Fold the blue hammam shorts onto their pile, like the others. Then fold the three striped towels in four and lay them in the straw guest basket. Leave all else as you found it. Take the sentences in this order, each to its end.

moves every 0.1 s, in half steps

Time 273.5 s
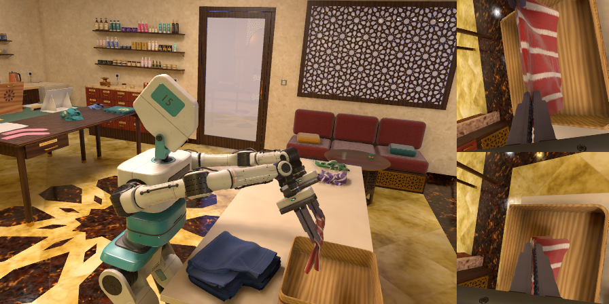C517 R585646495548579463424559526004e482599494 L598646537546578458424559526004e528619624

R553516482494500485500 L554516484495498482500e501514487
R552524483495500482500 L554524484495498482500
R552530483495500482500 L553528485495500482500
R550534484494500485500 L548534485494500485500
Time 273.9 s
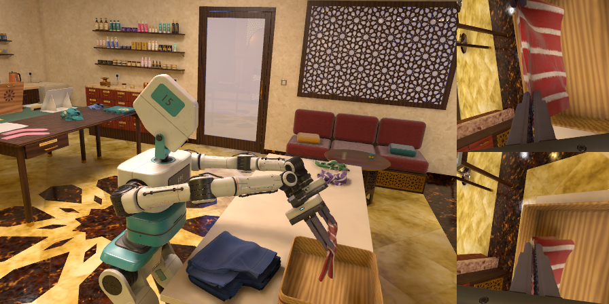C517 R596651491557572460431568524004e486605497 L610651533555571456431569524004e528623620

R544538486494500485500 L545536488494500485500
R536538489495500486500 L539538490495500486500
R532540490498500490500 L532538490498500490500
R526544492500500493500 L527544493497500492500
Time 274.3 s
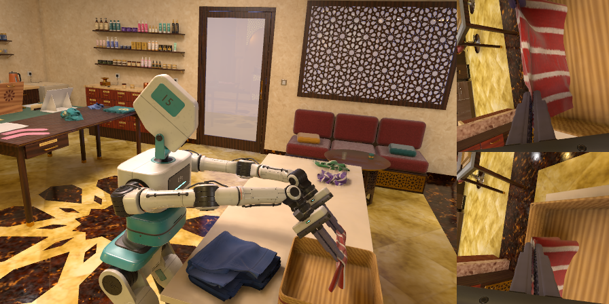C517 R604658489563565458437574521004e489613501 L617658531561565454437575522004e527629617

R521552492498500494500 L523550494498498494500
R518556495 L519556496498498494500
R513556494498500497500 L514556495
R506550498 L507550500
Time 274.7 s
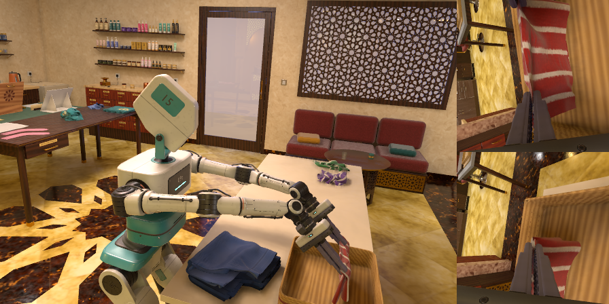C517 R608671487565563457439577521004e491621504 L622671529563562453440577520004e526635614

R496542501501500502500 L497540502500500503500
R476532507504502509500 L474534508502500510500
R455528512505502518500 L456526514505500518500
R447526515506500523500 L449526519508500521500
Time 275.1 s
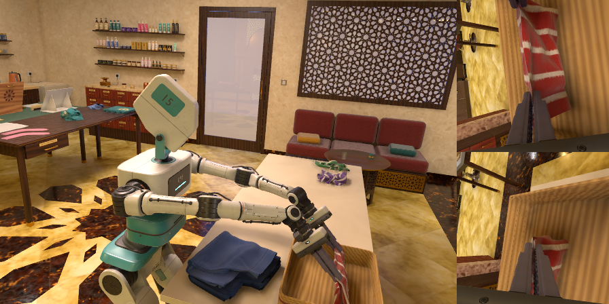C517 R605679489562566458436574522004e490622501 L619678530560565454436574521004e527638616

R447528515506500523500 L448528517508500521500
R453534513508500521500 L454536515508500521500
R459540512507500520500 L460540513507500520500e500502510
R464544511505500518500 L465542513505500518500
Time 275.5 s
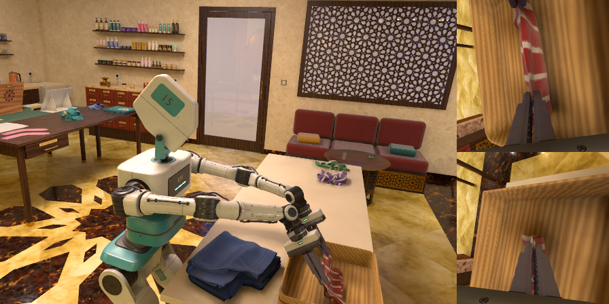C517 R594686492550578462424560526004e489621497 L607686534548577458425561525004e527639620

R466542511505500518500 L468540513505500518500
R470536509505500518500 L470538509505500518500
R475530506504500517500 L476532507504500517500
R479526505503500515500 L480526507506500515500
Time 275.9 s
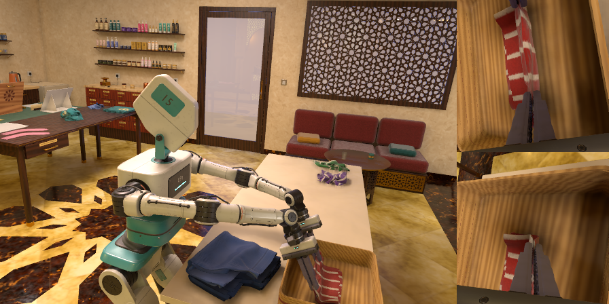C517 R587694494539585466418549528004e490624498 L601694536538584461418550527004e527641619

R483522507505500514500 L483522507505500514500
R486518505504502512500 L485516506504500512500
R488516504502500510500 L488514504502500510500
R490512502501500509500 L491512504503500508500
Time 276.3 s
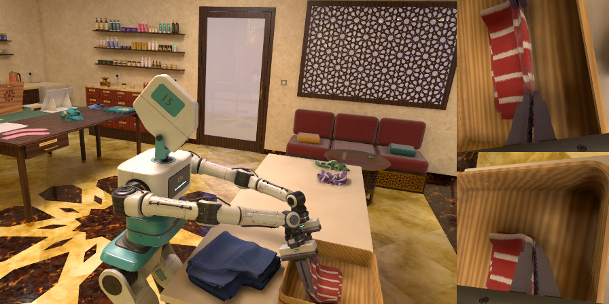C517 R584698496532589468414541530004e491627501 L598698537530588463414542529004e526641616

R493508500502500506500 L492508503503500505500
R496506501 L494506502502500503500
R497504500501500502500 L498504501502500503500
hold
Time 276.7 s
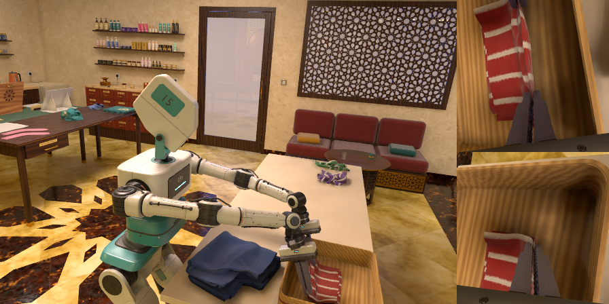C517 R583700496529591469412538530004e491628502 L597700537527590465412538530004e526641614

hold
hold
R500500500498500501522 L501500502500500500522
hold
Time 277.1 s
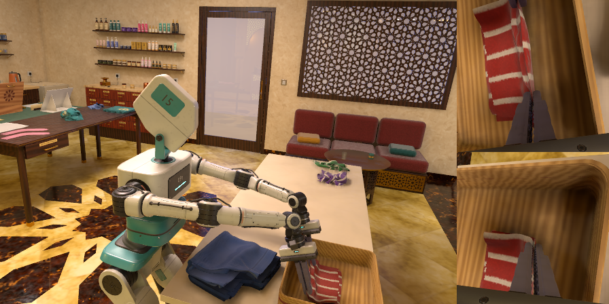C517 R583700496528591469412538530004e491628503 L597700537527590465412538530004e526641614

hold
hold
hold
hold
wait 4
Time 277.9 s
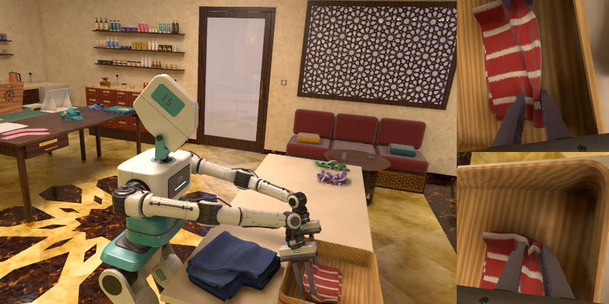C517 R583700496528591469412537530026e491628503 L597700538527590465412538530026e526641614

R496500501501500502500 L496498501500500503500
R492498503502500503500 L491498501501500504500
R488494504503500508500 L488496504502500506500
R483492507502500510500 L483492504504500509500
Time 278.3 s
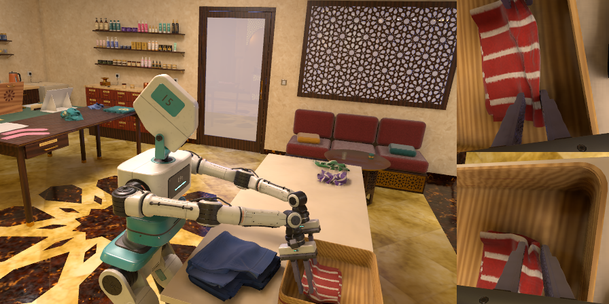C517 R581699497524592471411533530026e491628503 L595699538523591466411534530026e526640614

R479486508502500510500 L480484507504500509500
R477478506503500508500 L476476507501500509500
R476466505502500506500 L477466509502500506500
R477454506 L479456508
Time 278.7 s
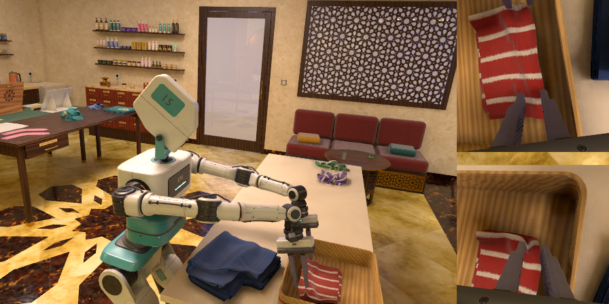C517 R577695498520594472409528531026e490624501 L591695540519593468409529531026e527638616

R486450505500500500500 L485450503500500500500
R492450503499502496500 L492450503498500497500
R496450501498500494500 L497450502498500494500e505478524
R497448500497500492500e486460480 L497448502497500492500e508476526
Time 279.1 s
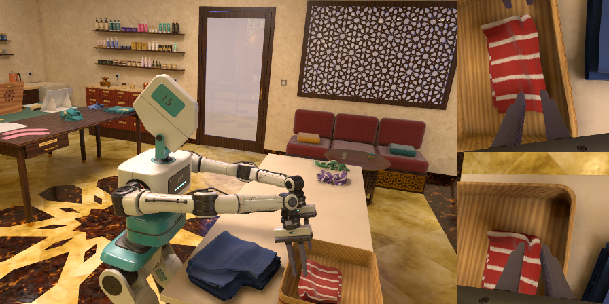C517 R575682499523593471410532530026e488616496 L588682540522592467410532530026e528634621

R496448501497500492500e487460485 L497448500497500492500
R496450501498500494500 L496452501498500494500
R492456503 L494454502
R491458504 L491456504
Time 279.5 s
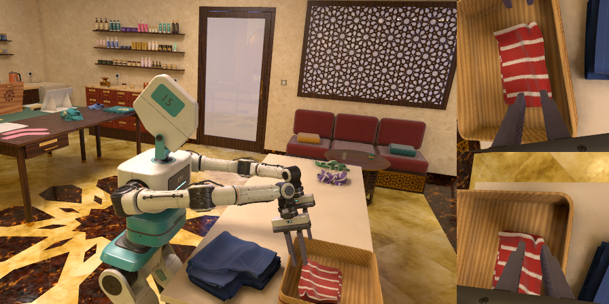C517 R573672499526592470411536530026e485609493 L587672541525590466412536530026e529630624

R486456505 L485456506
R481458508 L481458508
R478458511 L477458509
R474460511 L474460511
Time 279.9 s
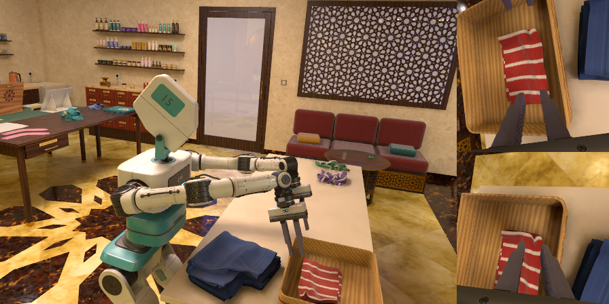C517 R569662501527592470411536530026e483603491 L583662543525590466412536530026e529626626

R469460512 L470462514
R466462514 L469462515
R464464515 L464464515
R463464517 L461466518
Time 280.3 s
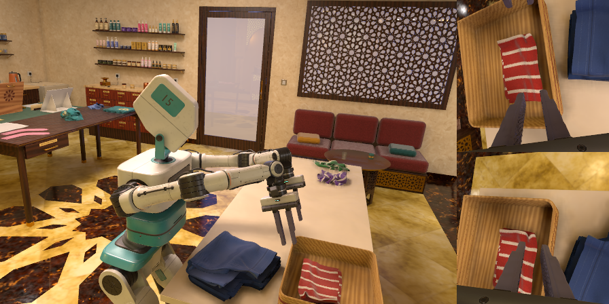C517 R563655504527591470412536530026e479597488 L577655546525590466412536529026e529623631

R461468518 L461468518e498482526
R463472517501500502500 L463470517501500502500
R469478515 L468478513
R475482510500500503500 L475484510501502504500
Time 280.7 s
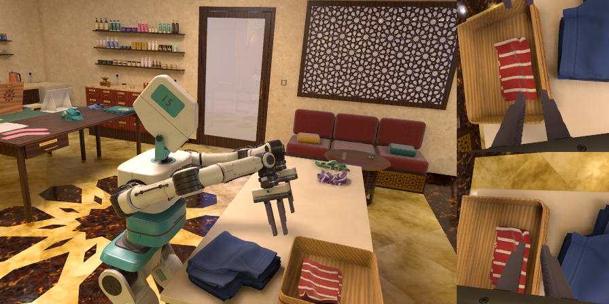C517 R554648508526592470411535530026e475593486 L568648549525591466411536530026e529620636

R483490507 L483490507
R489494505 L491494504
R497498502501502502500 L497498502
R500500500 L498498501
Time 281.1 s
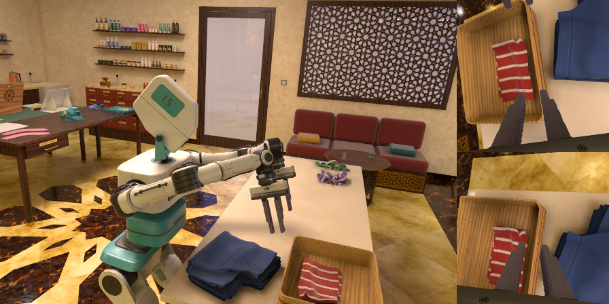C517 R552647509525592470411534531026e474592486 L566647550523591466411534530026e529620637

L500500500
hold
B500500501
R500500500 B498500508
B496500520
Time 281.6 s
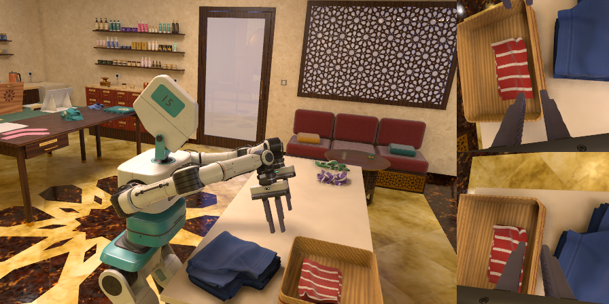C517 R553647510525592470411534530026e475592486 L566647551524591466411534530026e528620638

R500498503 L500500503 B493500535
R501498504 B490500548
R501500504500498500500 L501500504500498500500 B488499559
B487499567
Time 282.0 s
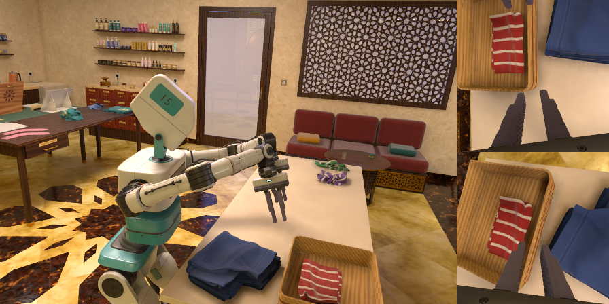C517 R558647534529592475407534514026e484592496 L564647577529591471407534514026e515620653

R500500500 B486499571
B485499572
L498498501 B485499571
B487499567
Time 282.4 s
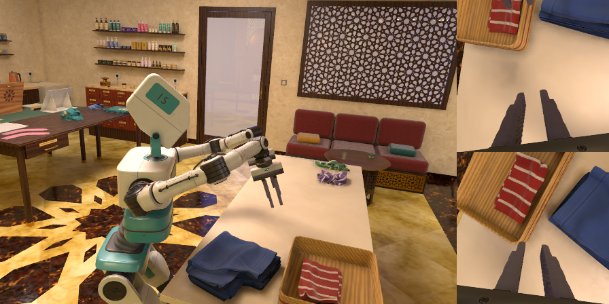C517 R559647562534592481406534496026e494592512 L557647606534591477406534496026e491620673

B489499558
B491500548
L500502497 B493500535
L500502497 B496500521
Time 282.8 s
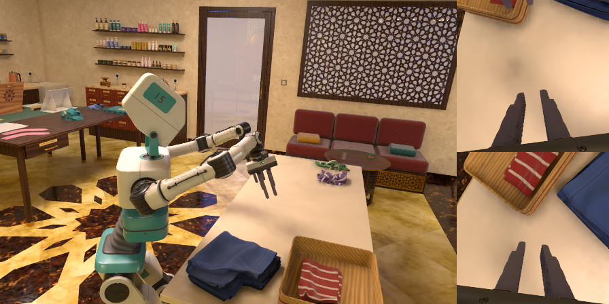C517 R555647585536592486408534481026e500592525 L546647628537591482408534481026e472620684

R500500497 L502502496 B498500508
R501500494 L504500495 B500500506
R500500497 B500500514
B500500525
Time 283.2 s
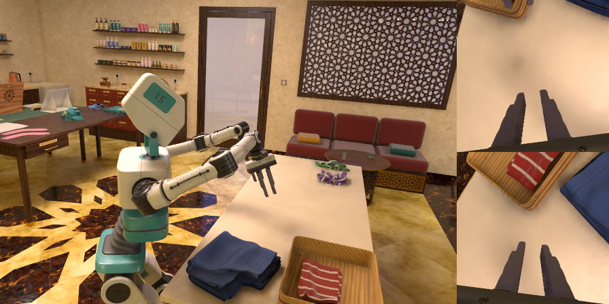C517 R555647589537592488408534478026e501592527 L545647632538591484409534478026e469619685

L499500506 B500500535
R500500503 L498500504 B500500543
B500500551
R500500503 L498500501 B500500558
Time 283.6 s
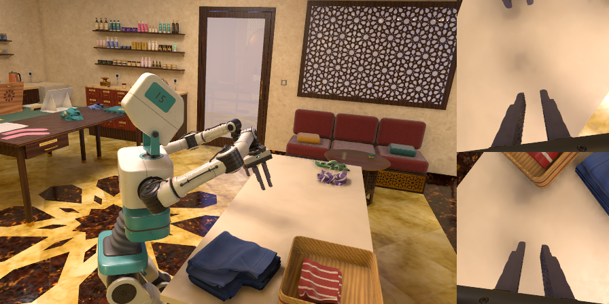C517 R553647610538592493412534466026e507592540 L536647651540591489413534465026e455620692

B500500565
B500500570
B500500574
L498500501 B500500577
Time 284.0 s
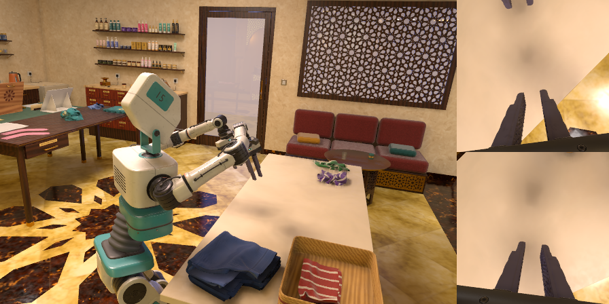C517 R545647637539592500420534450026e513592562 L521647674541591497421534450026e430620700

B500500580
R498500501 B500500581
B500500580
B500500579
